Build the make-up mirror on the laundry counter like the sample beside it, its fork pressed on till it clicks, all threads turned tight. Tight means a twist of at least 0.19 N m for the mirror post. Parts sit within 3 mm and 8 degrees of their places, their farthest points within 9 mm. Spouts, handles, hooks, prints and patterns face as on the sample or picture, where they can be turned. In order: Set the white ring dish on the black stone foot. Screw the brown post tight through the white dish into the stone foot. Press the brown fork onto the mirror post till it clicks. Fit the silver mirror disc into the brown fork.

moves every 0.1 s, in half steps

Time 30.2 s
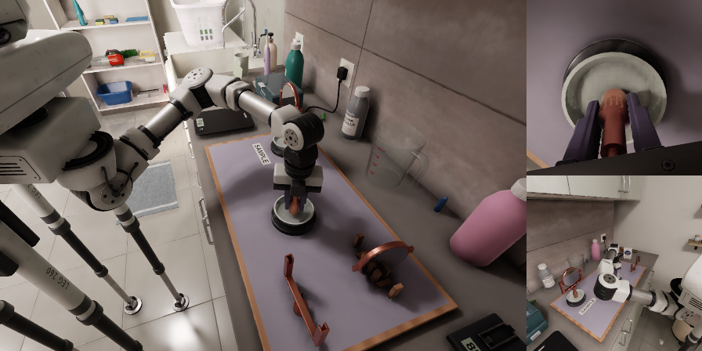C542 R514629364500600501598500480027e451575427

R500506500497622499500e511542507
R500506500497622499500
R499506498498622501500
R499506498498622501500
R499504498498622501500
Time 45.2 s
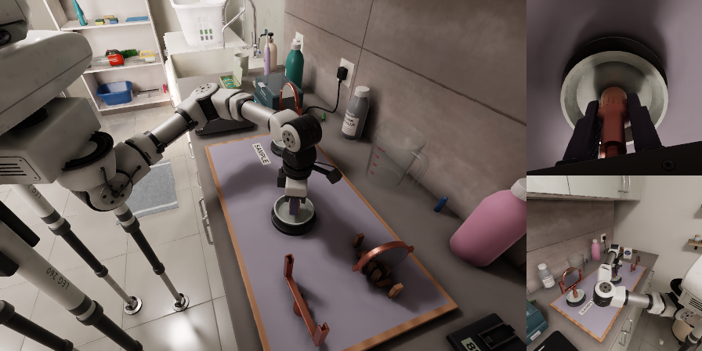C542 R514629364501600501477501403027e454586429

R503506497499624503500
R502506499499624503500
R501506497499624503500e502502499
R501506497499624503500e499492498
R501506497499624503500
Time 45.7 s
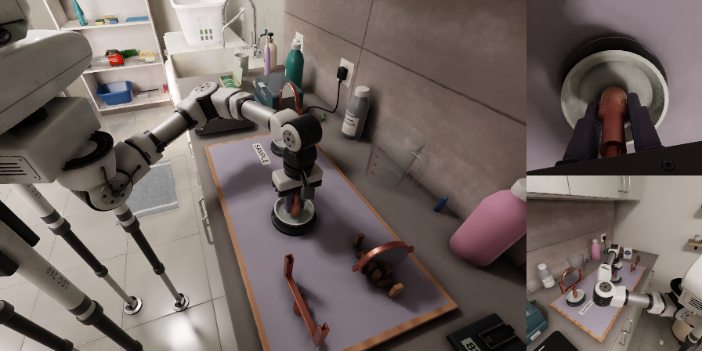C542 R515629364501600500403501474027e453585429

R501506497501624502500
R499506496501624502500e503496497
R499506496501624502500
R499506496501624502500
R497506497501624502500e501498497
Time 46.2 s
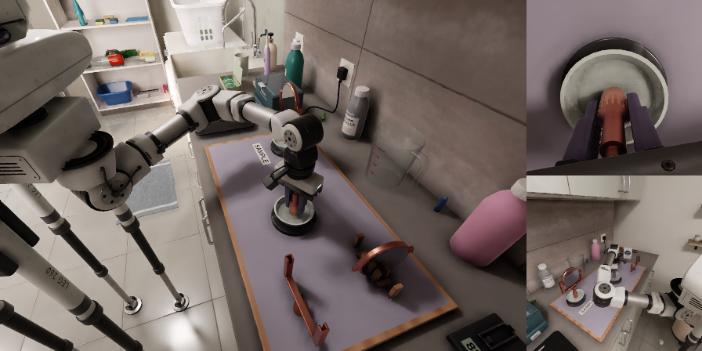C542 R515630364501600500431501573027e454587429

R497506497501624502500e497486499
R497506497501624502500
R497506499500624500500
R496504499500624500500
R496504499500624500500
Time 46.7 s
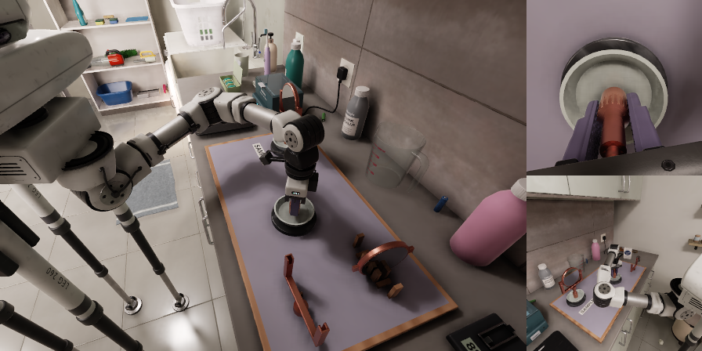C542 R515630363500600500531500595027e455589429

R496504499500616500510
R496502501500576500500
R498500501
hold
R500498500
hold
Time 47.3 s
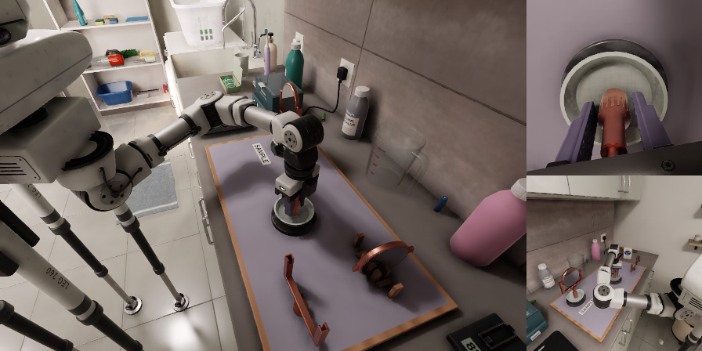C542 R515630363500600500569500573037e456592429

hold
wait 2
R500500500500454500500
R500500500500406500500
R500500500500380500500
R500500500500378500500
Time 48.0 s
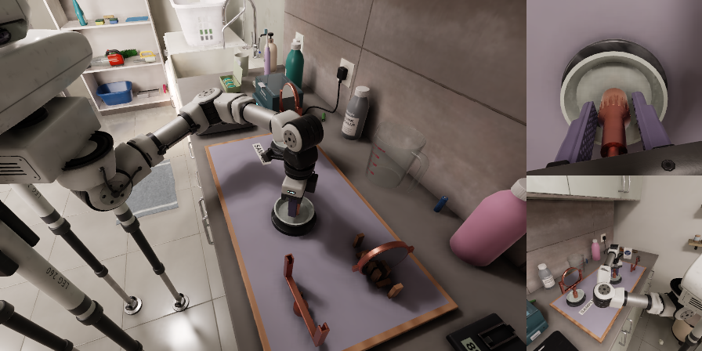C542 R515630363500600500523500597037e455589429

R500500500501378502500
R499500498501378502500
R500500500500378500500
R500500500502378499500
R500500500500378500500
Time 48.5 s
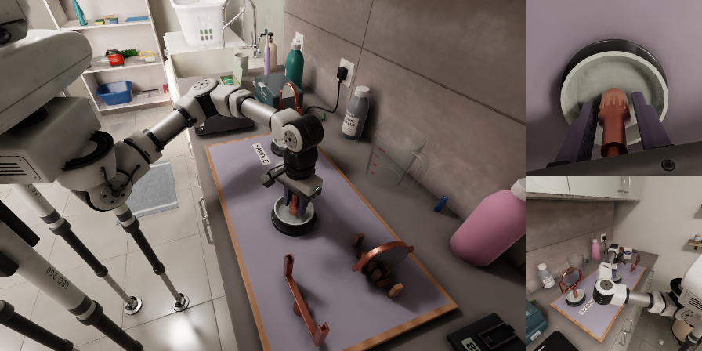C542 R515629363500600500425500567037e453582428

R500500500500378500500
R500500500500378500500
R500500500501378502500
R500500500500378500500e492478496
R500500500502378499500e497494499
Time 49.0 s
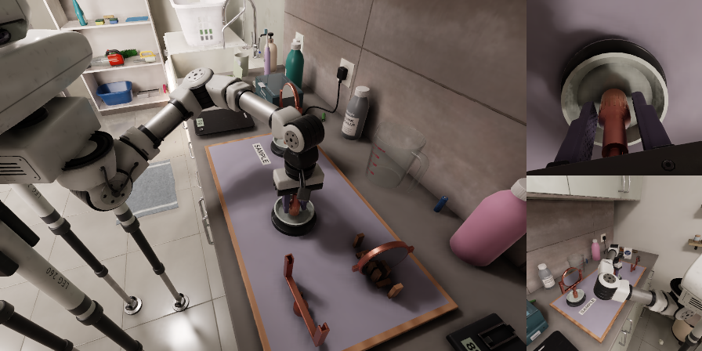C542 R515629363500600500406500466037e451574427

R500500500502380499500
R500500500500380500500e502502499
R500500500500378500500e499502503
R500502500500378500500e500500500
R500500500502378499500e500500500
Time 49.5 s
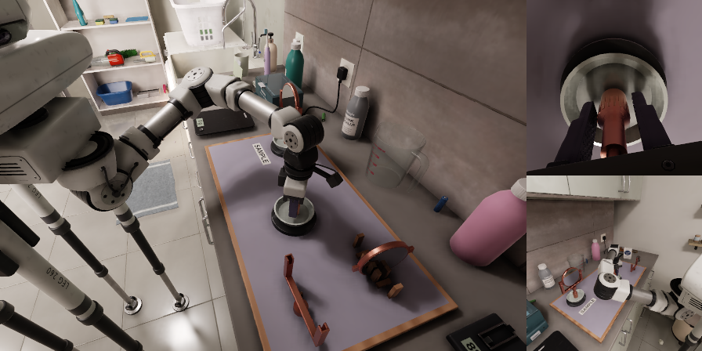C542 R515630363500600500484500401037e451574427

R499500498500378500500
R499500498500378500500e503508501
R501498502500378500500e502502499
R500500500501378502500e502504499
R500500500503378501500e502502499
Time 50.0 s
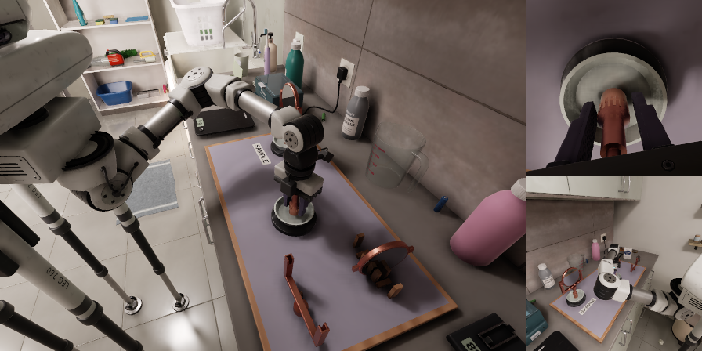C542 R515629363500600500572500431037e451574427

R499500498502378499500
R500500500502378499500
R501500502500378500500
R500500500500386500483e491468490
R500500500500426500500
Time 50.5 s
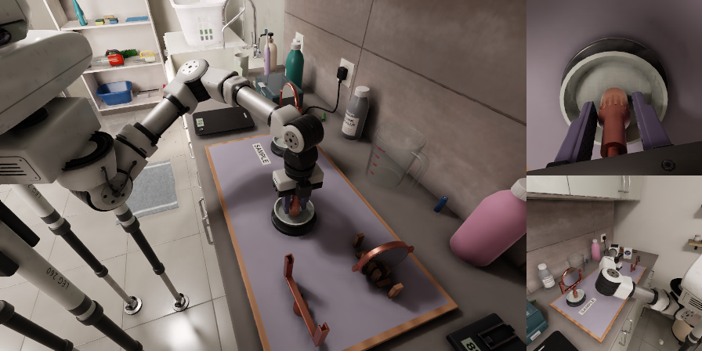C542 R515629363500600500595500531037e449568425

hold
R500500500500496500500
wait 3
R500500500500500500493
hold
hold
R499502498500548500500
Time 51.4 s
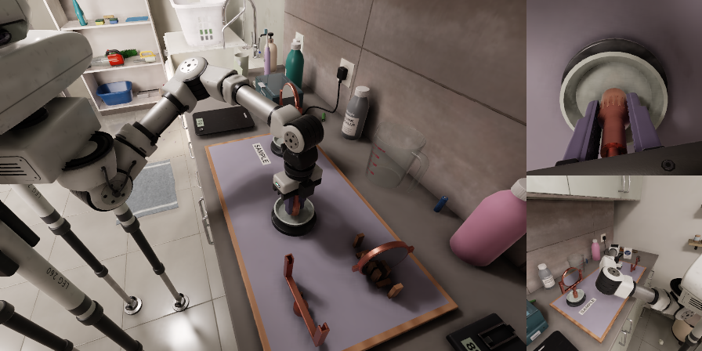C542 R515629363500600500586500551027e449567425

R499506498500596500500
R499506498498620501500
R500506500498616501500
R500506500498592501500
R500506500498562501500
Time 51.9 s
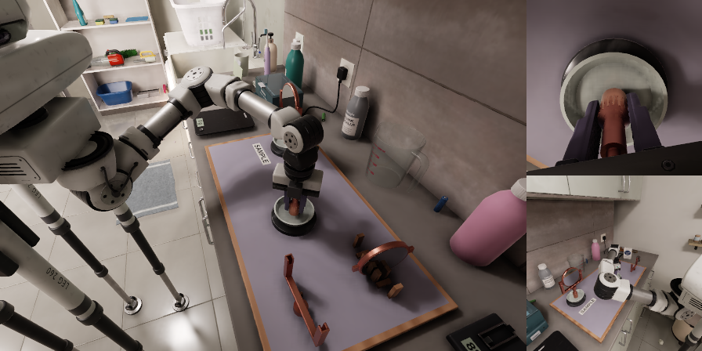C542 R515630363500600501594500467027e451574427

R501506497498546501500
R501506497498542501500
R501506497498540501500
R502506499498546501500
R501506497498572501500
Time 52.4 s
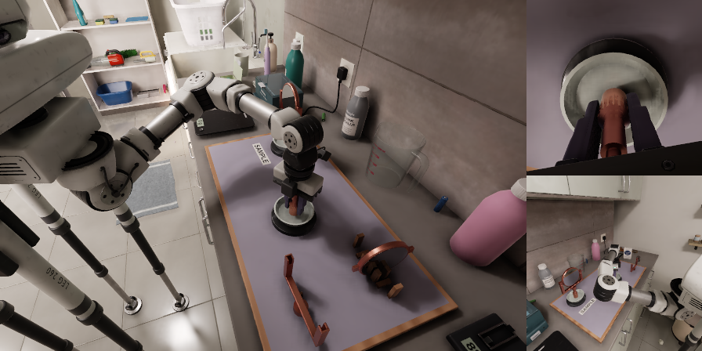C542 R515630363500600501575500434027e452577428

R501506497498602501500
R501506497498618501500
R501506497498622501500
R501506497498624501500e511540503
R501506497499618503500
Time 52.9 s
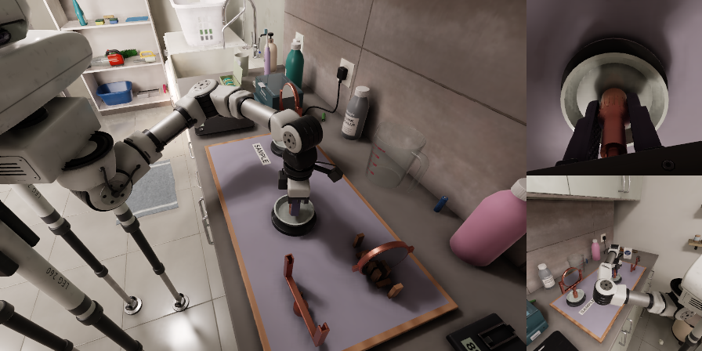C542 R514630363501600501487501401027e454584429

R501504497499592503500
R501504497499562503500
R501504497499546503500e502504499
R501506497499542503500e496484499
R501506497499540503500
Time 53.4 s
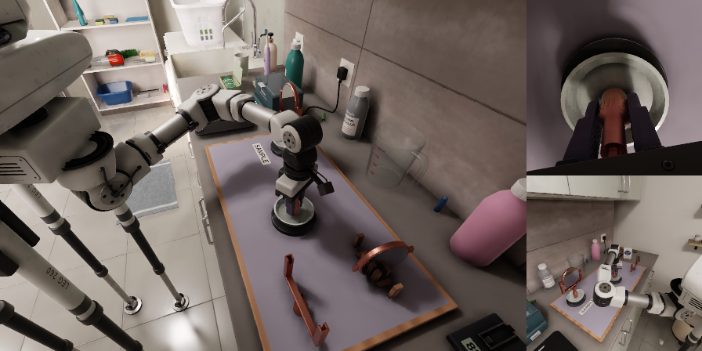C542 R515630363501600501434501425027e454586429

R501506497499546503500
R501506497499572503500
R501504497499602503500
R501506497499618503500e503498497
R501506497501622502500e499488498
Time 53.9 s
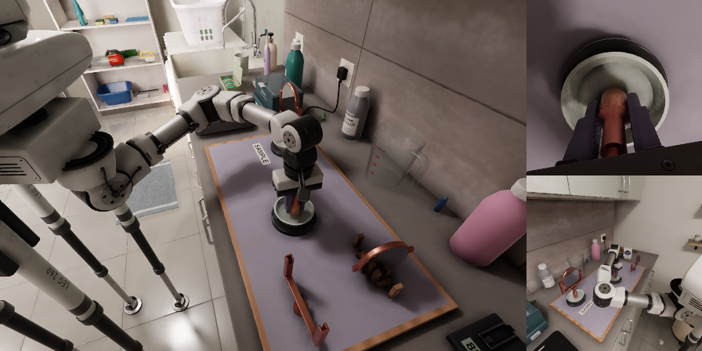C542 R515630363501600500403501474027e454587429

R501506497501622502500
R501506497501624502500
R499506498501624502500e501496497
R499506498501622502500e499490498
R499506498501622502500
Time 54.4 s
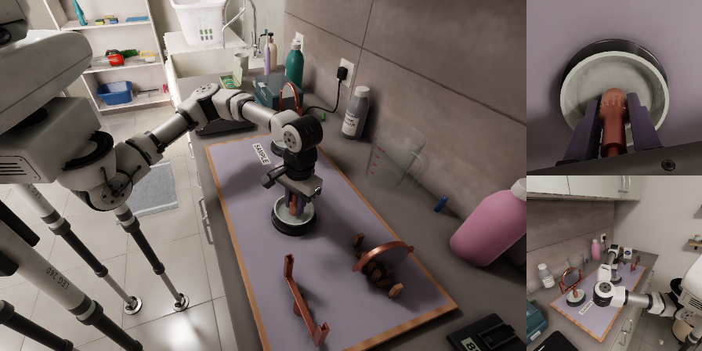C542 R515630363501600500439500579027e454586429

R499506498501618502500e502504499
R499506498501592502500e499484496
R499506498501562502500
R499506498500546500500
R499506498500542500500
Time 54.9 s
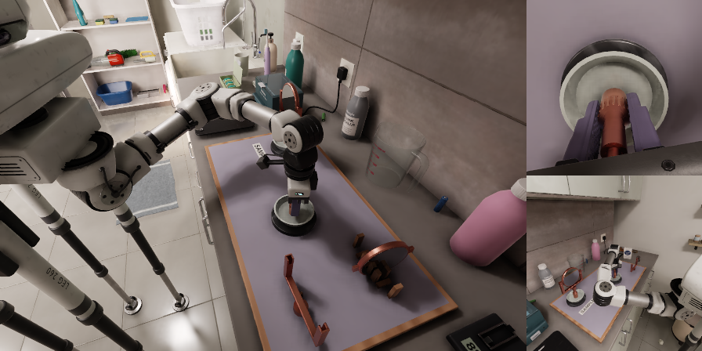C542 R515630363500600500507500600027e454586429

R499506498500540500500
R499506498500546500500
R499506498500572500500
R499504498500594500510
R500500500500478500500
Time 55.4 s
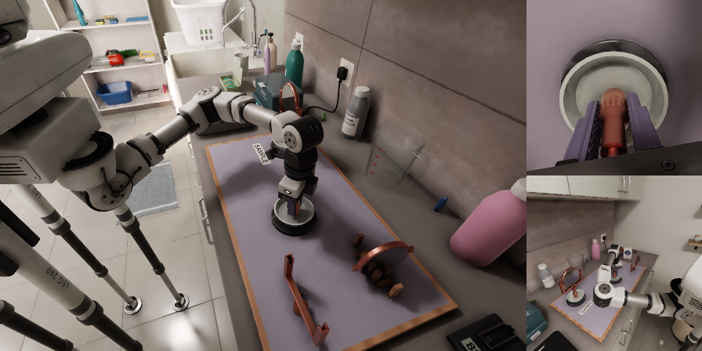C542 R515630363500600500557500582027e455589429

hold
hold
hold
hold
R500500500500458500500
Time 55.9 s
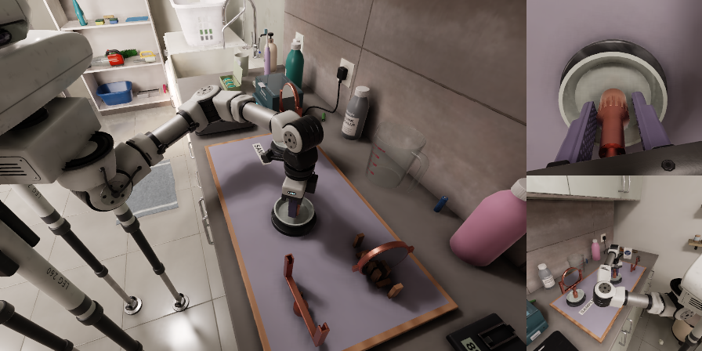C542 R515630363500600500533500595037e454587429

R501500497500414500500
R501500497500390500500
R501502497500396500483
R500500500500432500500
R500500500500472500500
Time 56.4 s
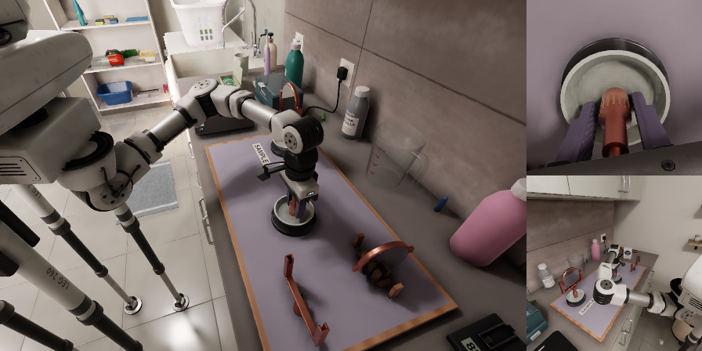C542 R515630363501600500461500592037e453582428

hold
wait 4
R500508500500500500490
R500514500500502500500
R500516500500506500500
R500516500500512500500
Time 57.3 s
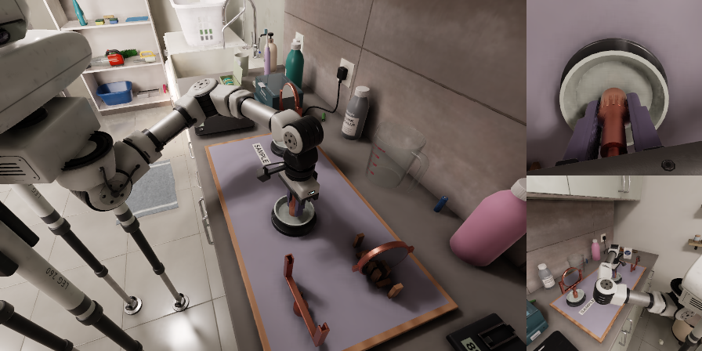C542 R515630363501600500457500590027e453582428

R500516500500518500500
R500516500500520500500
hold
hold
hold
R500508500500506500514
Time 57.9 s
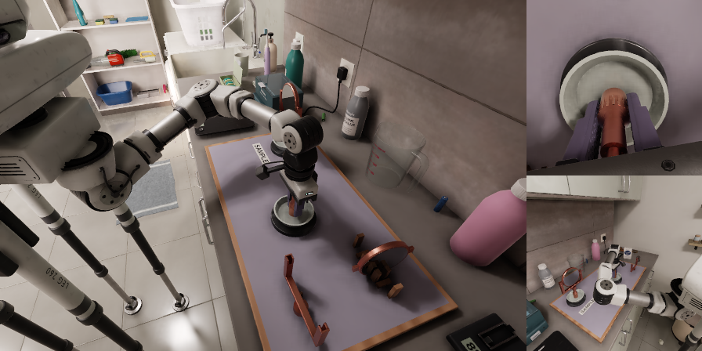C542 R515630363501600500464500593027e453583428

R500502500
hold
hold
hold
R502500499
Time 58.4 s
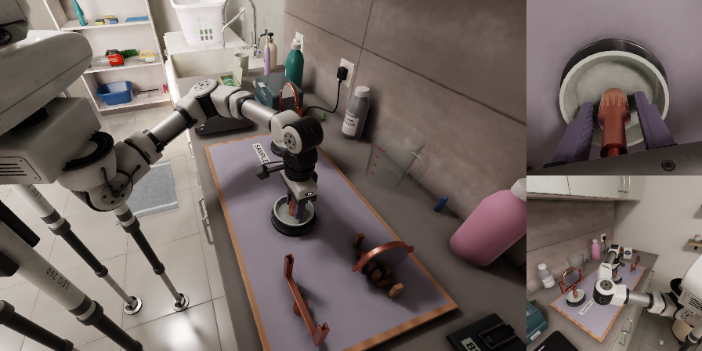C542 R515630363501600500466500594041e453583428

hold
hold
hold
R500478500
R500452500
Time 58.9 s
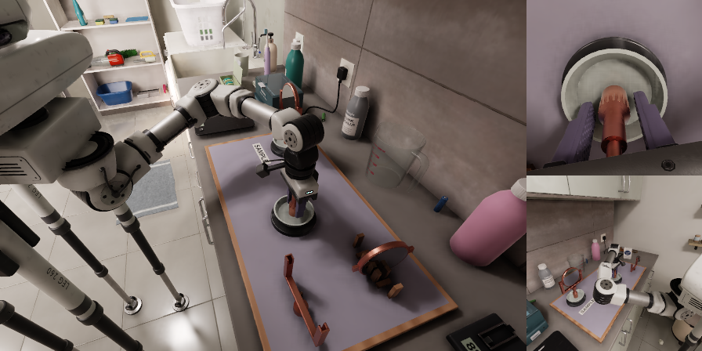C542 R515627363501600500467500594041e453583428

R500420500
R499402498500498500482
R501396483500486500500
R500404462501472502500
R498434435501452502500
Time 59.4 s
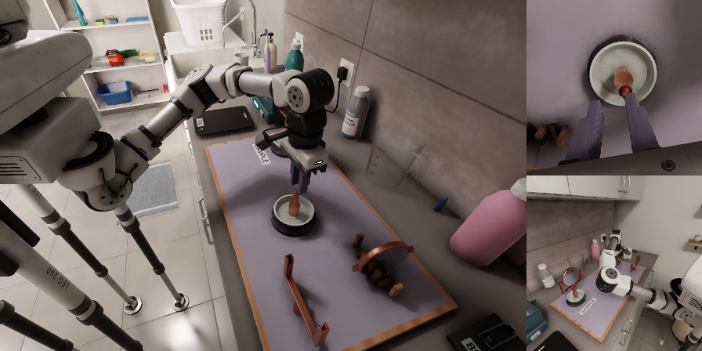C542 R515603358500600500454500589023e454570422

R496466417500436500500
R496490409500428500500
R496496409500426500500e535482445
R496500409500426500500e540494443
R495500407500426500500e544508442
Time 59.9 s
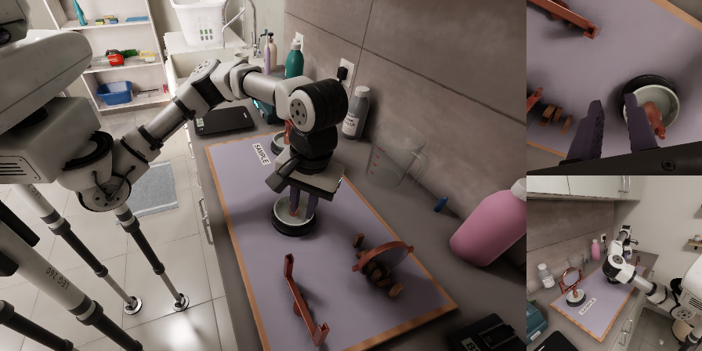C542 R514601337500600500414500550023e462563408

R495500407500426500500e538498435
R495502407500428500500e537502433
R496508409500428500500e535504432
R497518411500428500500e532506435
R497538425500440500500e532524450
